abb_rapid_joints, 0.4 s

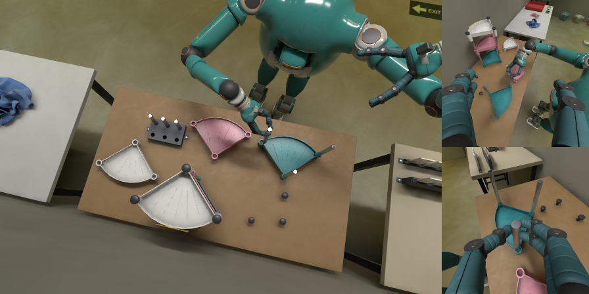R joints 70 45 -32 111 -93 66 -105, 480 28 240, 12 80 -59, 99 -15 1, 9, tips 0 -13 145, 12 15 147, -12 12 146. L joints 94 79 4 108 -58 99 -75, 347 206 578, 41 -70 -58, -86 -51 0, 126, tips 0 75 145, 12 -74 147, -12 -74 147. Torso joints 443. Base. Camera 817 -18 1208, -19 -10 -98, -41 91 -1
T_ROB_R: MoveAbsJ [69.7,44.7,-31.9,110.7,-93.1,65.9,-105.2], vmax, fine, tool0;
T_ROB_R: g_MoveTo 9.3;
T_ROB_R: Set_thumb [0.0,-13.1,145.4];
T_ROB_R: Set_index [11.5,14.6,147.1];
T_ROB_R: Set_middle [-11.5,11.9,145.8];
T_ROB_L: MoveAbsJ [94.4,79.2,4.4,107.6,-58.4,99.1,-74.5], vmax, fine, tool0;
T_ROB_L: g_MoveTo 126.1;
T_ROB_L: Set_thumb [0.0,75.1,145.4];
T_ROB_L: Set_index [11.5,-74.1,146.5];
T_ROB_L: Set_middle [-11.5,-74.1,146.5];
Set_torso [442.9];
Set_base [0.0,0.0,0.0];

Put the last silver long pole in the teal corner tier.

T_ROB_R: MoveAbsJ [71.4,44.7,-33.1,109.9,-93.5,67.8,-104.5], vmax, fine, tool0;
T_ROB_R: g_MoveTo 0.0;
T_ROB_R: Set_thumb [0.0,3.0,138.4];
T_ROB_R: Set_index [11.5,-1.2,140.3];
T_ROB_R: Set_middle [-11.5,1.5,141.2];
